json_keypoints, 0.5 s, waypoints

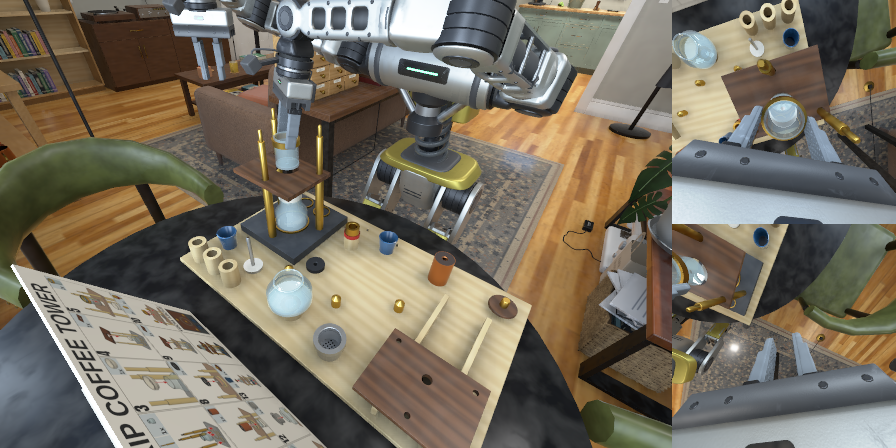R 385 -369 1103, 0 0 -100, 65 -76 0, 24. L 375 -155 1018, 15 -8 -98, -48 -88 0, 59. Base. Camera 792 312 1296, -61 -47 -64, -64 77 4
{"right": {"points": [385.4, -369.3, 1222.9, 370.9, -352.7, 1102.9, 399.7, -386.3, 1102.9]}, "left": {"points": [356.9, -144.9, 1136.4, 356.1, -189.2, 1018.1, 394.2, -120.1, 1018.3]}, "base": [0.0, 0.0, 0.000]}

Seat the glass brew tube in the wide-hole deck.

{"right": {"points": [385.2, -369.6, 1222.8, 370.8, -352.9, 1102.8, 399.6, -386.6, 1102.8]}, "left": {"points": [357.0, -145.0, 1128.9, 358.6, -185.0, 1010.6, 392.0, -124.5, 1010.8]}, "base": [-0.2, 0.0, 0.000]}
